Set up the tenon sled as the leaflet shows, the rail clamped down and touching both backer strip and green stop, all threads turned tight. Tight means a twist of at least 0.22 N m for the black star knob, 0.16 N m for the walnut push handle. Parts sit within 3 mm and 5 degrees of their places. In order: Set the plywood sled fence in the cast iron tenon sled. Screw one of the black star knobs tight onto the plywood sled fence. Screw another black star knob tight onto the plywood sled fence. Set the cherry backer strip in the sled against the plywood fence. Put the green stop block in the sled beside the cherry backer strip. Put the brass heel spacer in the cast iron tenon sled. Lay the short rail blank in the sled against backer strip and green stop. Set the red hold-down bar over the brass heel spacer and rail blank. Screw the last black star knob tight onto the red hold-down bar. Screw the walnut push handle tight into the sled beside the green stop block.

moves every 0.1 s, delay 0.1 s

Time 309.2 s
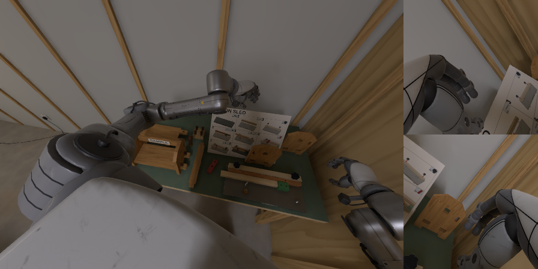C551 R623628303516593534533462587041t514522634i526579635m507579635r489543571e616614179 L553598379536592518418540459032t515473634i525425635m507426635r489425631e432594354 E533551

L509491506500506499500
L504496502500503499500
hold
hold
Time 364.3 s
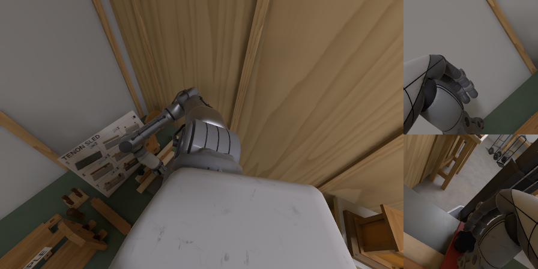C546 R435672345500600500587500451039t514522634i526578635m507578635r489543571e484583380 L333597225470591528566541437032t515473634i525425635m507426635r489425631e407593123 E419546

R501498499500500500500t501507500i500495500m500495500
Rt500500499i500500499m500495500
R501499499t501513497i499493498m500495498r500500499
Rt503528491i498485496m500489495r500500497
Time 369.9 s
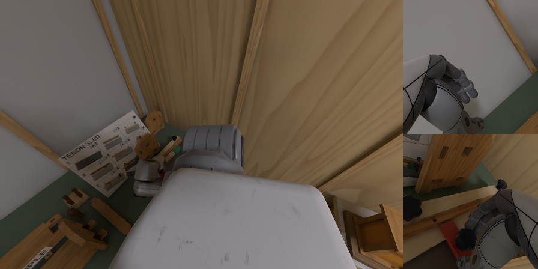C546 R436672346500600500495500600044t514520634i525581635m507581635r489543570e522646305 L333598225471591528566541437032t515473634i525425635m507426635r489425631e406593124 E419546

R502499502499461501500e544479541
R502499503499451501500
R501499502499446501500e550454566
R501499502499445501500
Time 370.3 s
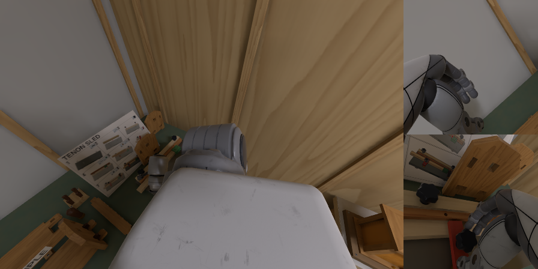C546 R436672347501600500440501580044t514520634i525581635m507581635r489543571e540633326 L333597225471591528566541437032t515473634i525425635m507426635r489425631e406593124 E419546

R500499501499445501500
R499498500498445502500
R499498500498444501500
R499498500498446501500e465404584
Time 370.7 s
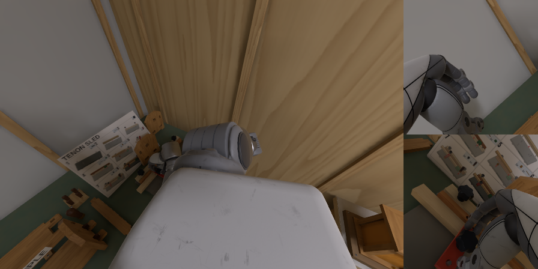C546 R435672346501600501401501511044t514520634i525581635m507581635r489543571e545603359 L333598225470591528566541437032t515473634i525425635m507426635r489425631e406593124 E419546

R499498500498454501500
R500498500498461501500
R500498500498464500500e434428537
R501497502499468500500
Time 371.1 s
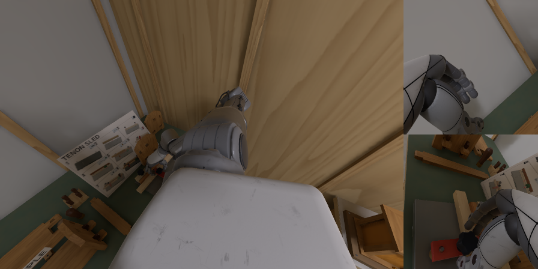C546 R435673346500600501415501447044t514520634i525581635m507581635r489543571e522570381 L333597225470591528566541437032t515473634i525425635m507426635r489425631e406593123 E419546

R501496503500472500500
R501496502500474500500e467485505
R500497498499472499500e486512500
R501498496499462499500
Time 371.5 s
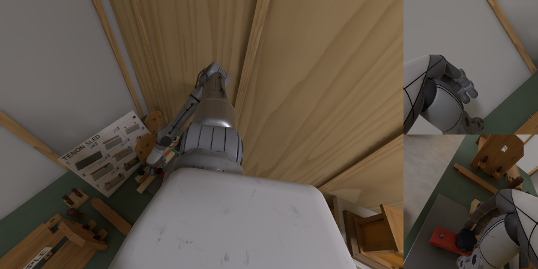C546 R435673347500600501444501417044t514520634i525581635m507581635r489543571e508563385 L333598225471591528566541437032t515473634i525425635m507426635r489425631e407593123 E419546

R500498496499451499500
R498497496499446499500
R498498496500445499500
R499498497500445499500
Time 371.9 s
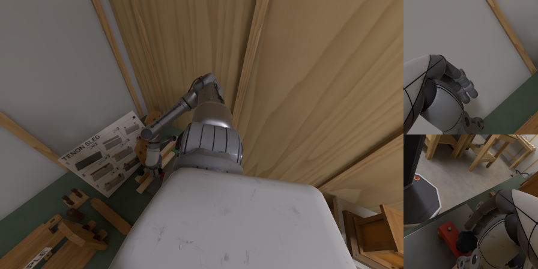C546 R435673346499600500500500400044t514520634i525581635m507581635r489543571e500571384 L333598225470591528566541437032t515473634i525425635m507426635r489425631e406593123 E419546

R501498497501446499500
R501498497501454499500
R501498498501464499500
R501498498501473499500
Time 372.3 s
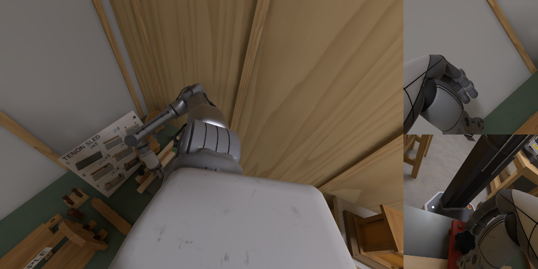C546 R435672345499600499573500432044t514520634i525581635m507581635r489543571e486581381 L333598225471591528566541437032t515473634i525425635m507426635r489425631e407593123 E419546

R501499498501480499500t500501500i500499500m500499500
R501499499501489500500t501504500i500496500m500496500
Rt501508500i500492500m500492500
Rt502510500i500490500m500490500
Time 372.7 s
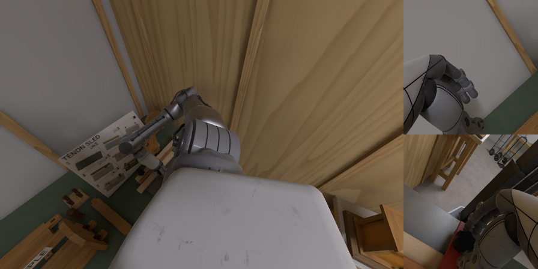C546 R435672345499600500587500451042t514522634i525579635m507579635r489543571e483582380 L333598225471591528566541437032t515473634i525425635m507426635r489425631e407593123 E419546

Rt500503500i500498500m500499500
Rt501513497i499494498m500495498r500500498
Rt503529490i498487496m500490495r500500497
Rt504539484i498481494m499483493r500500497
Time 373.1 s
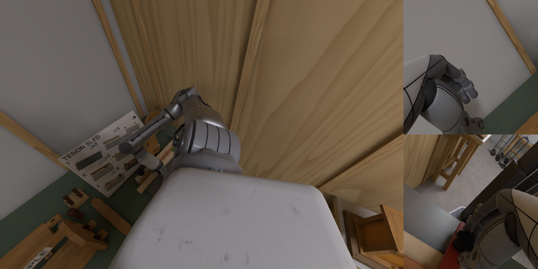C546 R435672345499600500587501451028t515528634i525574635m507571634r489543570e483582380 L333598225471591528566541437032t515473634i525425635m507426635r489425631e407593123 E419546

Rt504537484i498480493r500500497
Rt504538484i498477493m499486495r500500497
Rt504538484m500487495r500500497
Rt504538484r500500497
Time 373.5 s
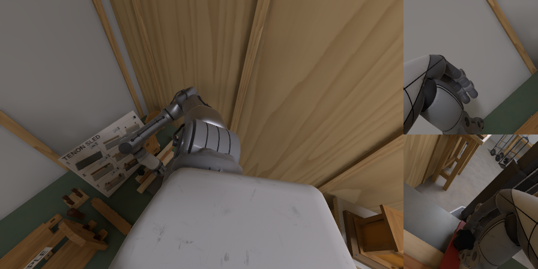C546 R435672345499600500587501451024t515530633i527573635m506567633r489543566e483582380 L333598225471591528566541437032t515473634i525425635m507426635r489425631e407593123 E419546

Rt504539483r500501497
R502499500500501500500t504537484i496479493m500489495r500501497
R501499500500511500500t504536485r500501497
R501499500500524500500t503535485i496480493m500490495r500501498e508493504
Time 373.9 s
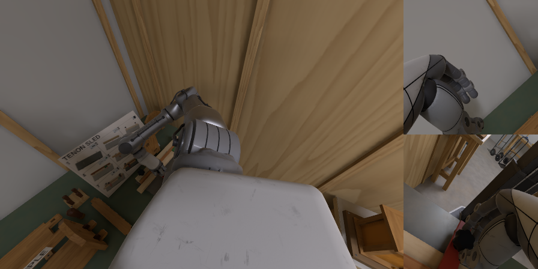C546 R435672345499600500586501449024t515530634i527573635m506567633r489544563e484582380 L333598225471591528566541437032t515473634i525425635m507426635r489425631e407593123 E419546

R501499501500538500500t503535486m500490496
R501499501500549500500t503535486r500502499
R502499501500554500500t503535486
R502499501500555500500t503535486
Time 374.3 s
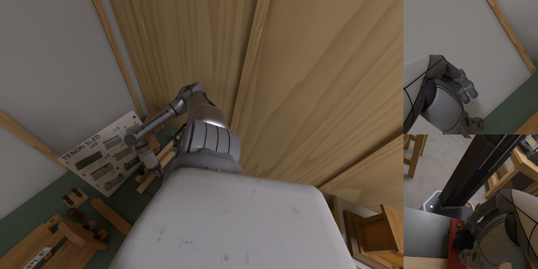C546 R434672345500600501543501410024t515530634i527573635m506567633r489546561e494575383 L333597225471591528566541437032t515473634i525425635m507426635r489425631e407593123 E419546

R503499501499555500500t503535486
R503499500499554501500t503534486e530473504
R504500500500546501500t503534486
R504500500500537501500t503534486m500491496
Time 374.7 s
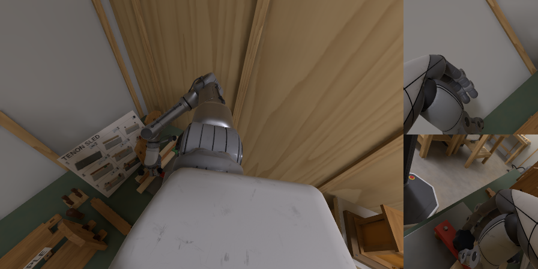C546 R434672346500600501467501406024t515530634i527573635m506567633r489547560e506565384 L333597225471591528566541437032t515473634i525425635m507426635r489425631e407593123 E419546

R504500499500532500500t503535486
R504500498500531500500t503535486m500490496e521499498
R504500497499529501500t503535486i496479493e537522492
R504499496499528501500t503535486
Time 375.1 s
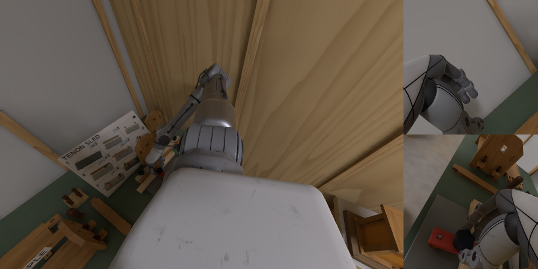C546 R434672347501600501431502427024t515530634i527573635m507567633r489547560e511561385 L333597225471591528566541437032t515473634i525425635m507426635r489425631e407593123 E419546

R504499496500529501500t504535486
R503500495500535501500t504535486
R503500495501544501500t504535486i497481494m499488495
R504499496501551500500t504536486
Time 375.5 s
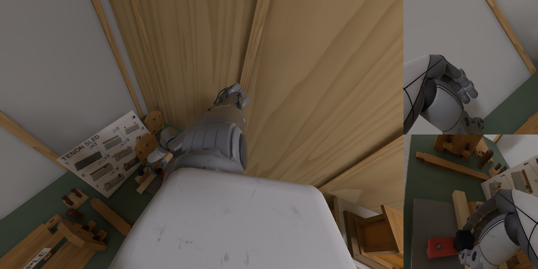C546 R435672347501600500404501471024t515529634i526573635m507567633r489547560e540591368 L333597225471591528566541437032t515473634i525425635m507426635r489425631e406593122 E419546

R504499496501555500500t504536486
R503500495501556500500t504535486
R502500495501556500500t504535486
R502500495501555500500t504534486
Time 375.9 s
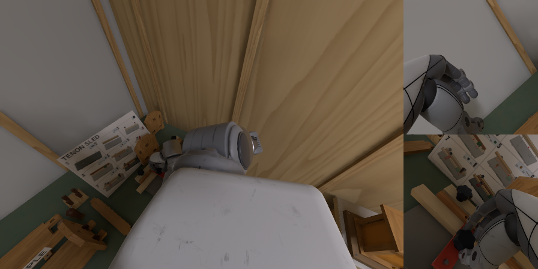C546 R436672347500600500412501548024t515530634i525574635m505567633r489547560e545627333 L333597225471591528566541437032t515473634i525425635m507426635r489425631e406593123 E419546

R501499495500555500500t504534486m500489495e455552428
R500499495500551500500t504534487e449539441
R500499495501541499500t504534487e453527458
R500499495501531499500t504534487e463516478
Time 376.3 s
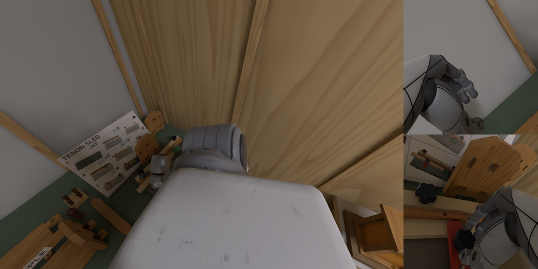C546 R437672347499600499469500595024t515531634i525574636m505567634r489547560e528644308 L333598226471591528566541437032t515473634i525425635m507426635r489425631e406593124 E419546

R500499496500523499500t503533487e471510487
R499499497500515499500t503531487e478506490
R500499498500507499500t503531488
Rt503531488
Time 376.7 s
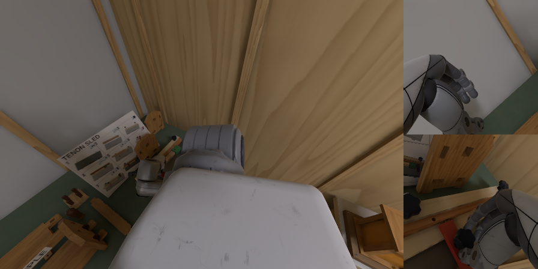C546 R437672346500600500498500600024t515532634i525575636m505568634r489547560e520647304 L333598225470591528566541437032t515473634i525425635m507426635r489425631e406593123 E419546

Rt503532487
Rt503531487
Rt501518494i499488497m501493497
Rt500502500i500499500m500499500
Rt500499500i500501500m500501500
hold
Rt500500499i499500500
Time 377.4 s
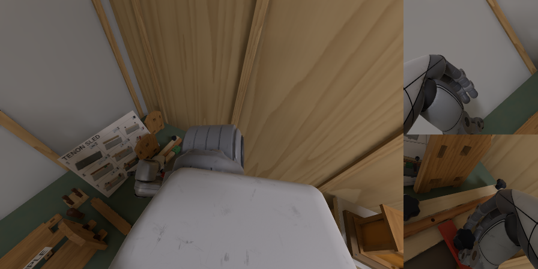C546 R437672346501600500498500600027t515530634i526577636m505569634r489547560e520647304 L333598225471591528566541437032t515473634i525425635m507426635r489425631e406593124 E419546

R500500499t500499500i499500500m500500499
Rt499496500i500503500m500504500
Rt499491500i500507499m501510500r500498505
Rt499492500i500508499m501512501
Ri500503499m502508501r500499506
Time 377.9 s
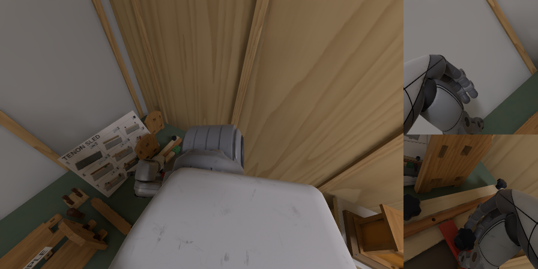C546 R436672346501600500498500600040t514524634i525582636m506577634r489545563e520647304 L333598225471591528566541437032t515473634i525425635m507426635r489425631e406593124 E419546

Ri500499500m501502501r500499506
Ri500496500r500499505
R501499500500495501500i500496500m500498500r500499504
R501499501500483501500m500499500
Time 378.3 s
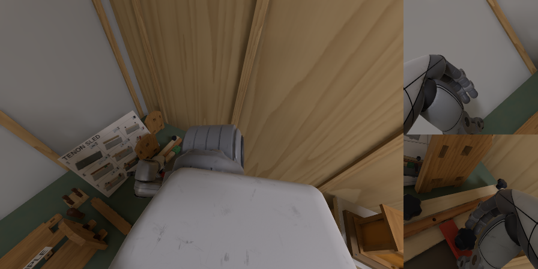C546 R436672346500600500497500600045t514521634i525582635m507581635r489544570e521646304 L333598225471591528566541437032t515473634i525425635m507426635r489425631e406593124 E419546

R501499502500469500500e534485531
R501500503500456500500
R501500503499448501500e550462560
R501499503499446501500
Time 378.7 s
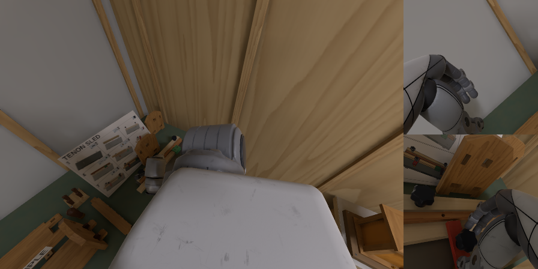C546 R436672347501600501449500586044t514521634i525581635m507581635r489544571e538636322 L333598226471591528566541437032t515473634i525425635m507426635r489425631e406593124 E419546

R501498502499446501500
R500498501499445501500e520429580
R499498500498445501500
R499499499498445501500
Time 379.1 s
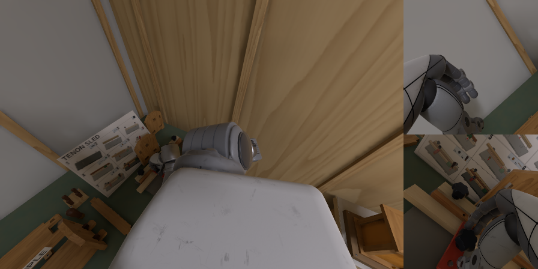C546 R435672347502600502406501533044t514521634i525580635m507581635r489544571e547617346 L333597225470591528566541437032t515473634i525425635m507426635r489425631e406593124 E419546

R498498500498449501500
R498497500498456501500
R499497500498462500500
R500498501498466500500e435437530
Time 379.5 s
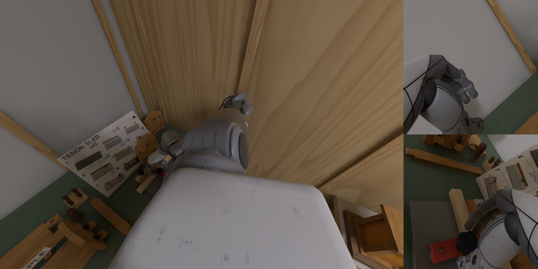C546 R435673346500600501408501460044t514521634i525580635m507581635r489544571e532581376 L333597225470591528566541437032t515473634i525425635m507426635r489425631e406593123 E419546

R501497504499470500500e446456517
R501497502500472500500e461476509
R500496499500472500500e477499503
R499496496499467499500e486520499
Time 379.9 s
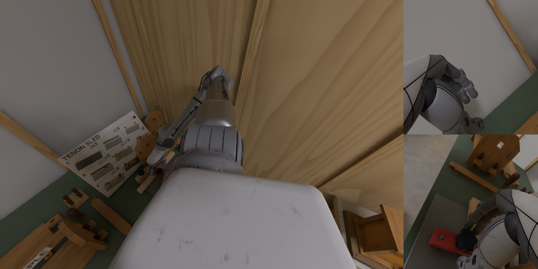C546 R435673347500600502439501420044t514521634i525580635m507581635r489544571e510562385 L333598225470591528566541437032t515473634i525425635m507426635r489425631e407593123 E419546

R500497495499457499500e482528498
R499498496499448499500
R498498496499445499500
R499498496500445499500
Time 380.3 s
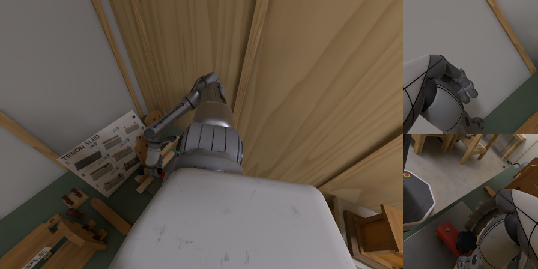C546 R434672346499600500500500400044t514521634i525580635m507581635r489544571e500574383 L333597225470591528566541437032t515473634i525425635m507426635r489425631e406593123 E419546

R500498496501445499500
R501498497501449499500
R501498497501459499500
R501498498501469499500
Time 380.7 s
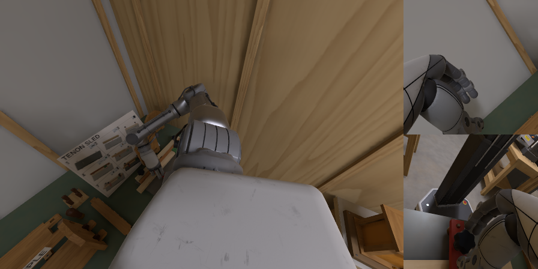C546 R435672345499600499569501427044t514521634i525580635m507581635r489544571e488581381 L333597225471591528566541437032t515473634i525425635m507426635r489425631e407593123 E419546

R501499498501477499500e481505495
R500499499501484499500t500502500i500498500m500497500
Rt501505500i500494500m500494500
Rt501508500i500491500m500491500
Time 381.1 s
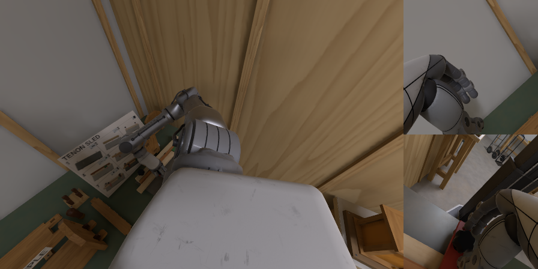C546 R435672345500600500587500451042t514521634i525579635m507579635r489544571e483583380 L333598225471591528566541437032t515473634i525425635m507426635r489425631e407593123 E419546

Rt502510500i500490500m500489500
Rt501509501i500496501m500495500
Rt499497500i500502500m500495500
Rt501511497i499492498m500495498r500500499
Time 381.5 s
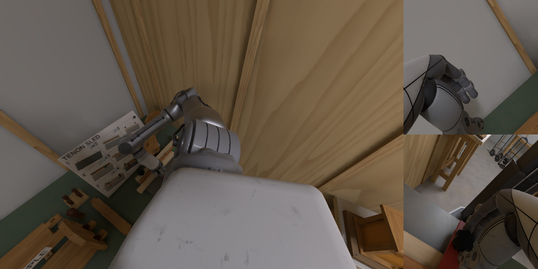C546 R435672345500600500587500451028t515528635i526574636m507569635r489544571e483583380 L333598225470591528566541437032t515473634i525425635m507426635r489425631e407593123 E419546

Rt502526491i498484495m499488495r500500497
Rt503532488i498481494m499487493
Rt502527491i498484495m499490495r500500497
Rt502528491i498482495m500490496r500500497
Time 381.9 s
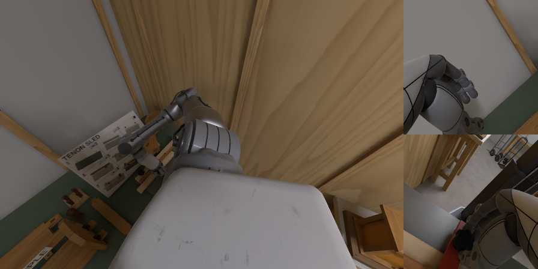C546 R435672345500600500587500451024t515530633i526573635m506566634r489544568e483583380 L333598225471591528566541437032t515473634i525425635m507426635r489425631e407593123 E419546

Rt502528491r500500497
Rt502528490r500500497
Rt503532488i497480494m500488495r500501497
Rt504535486i496478493m499486494r500501497
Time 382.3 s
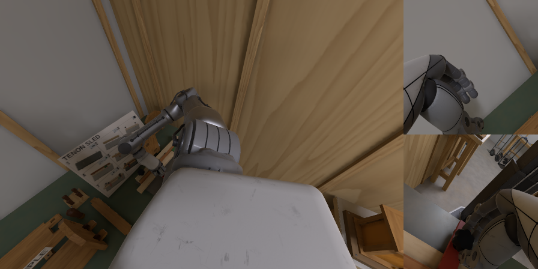C546 R435672345500600500587500451024t515530634i527573636m507566634r489544565e483583380 L333598225471591528566541437032t515473634i525425635m507426635r489425631e407593123 E419546

R502499500500506500500t504539483i496476492m499485493r500501497
R501499500500518500500t504539483
R501499501500532500500t504539483r500501498
R501499501500543501500t504539482
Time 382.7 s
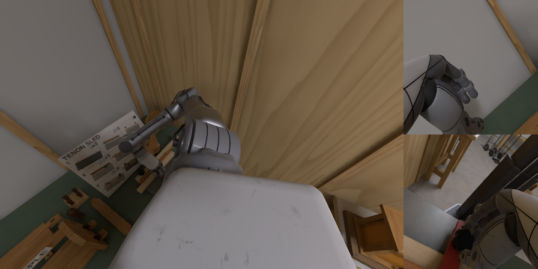C546 R435672345500600500581500441023t515530634i527573636m506565634r489545562e485582380 L333598225471591528566541437032t515473634i525425635m507426635r489425631e407593123 E419546

R501499501500549501500t504538484m500487494r500502499
R502499501500551500500t504537484i495477492m500488494
R503499501500551500500t504536485
R503499501500551501500t503534486i496479493m500489495e531476505
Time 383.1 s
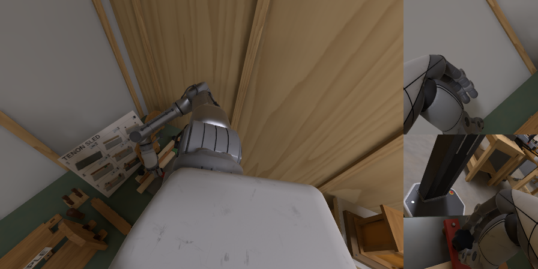C546 R434672346500600501517501401023t515530634i526573636m506565634r489547560e500575383 L333598225471591528566541437032t515473634i525425635m507426635r489425631e407593123 E419546

R504499501499550501500t503534487m500490496
R504500501500547501500t503533487
R505500501500543500500t503533487
R505500499500539501500t503532487i497479493e528497497
